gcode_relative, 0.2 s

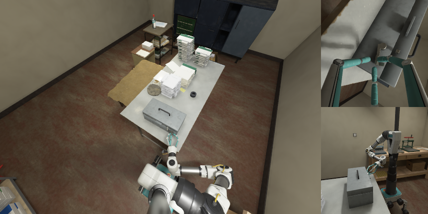R 386 99 98, 83 39 -41, 45 -1 89, 24, tips 0 -20 200, 14 6 199, -17 9 200. Camera 50 28 1142, 45 26 -85, 50 -87 0

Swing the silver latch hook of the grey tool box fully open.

G91 G1 X-12.7 Y25.7 Z12.0 A-0.5 B-4.4 C-1.6 S21.9
M100 (index) 1.5 0.6 0.0
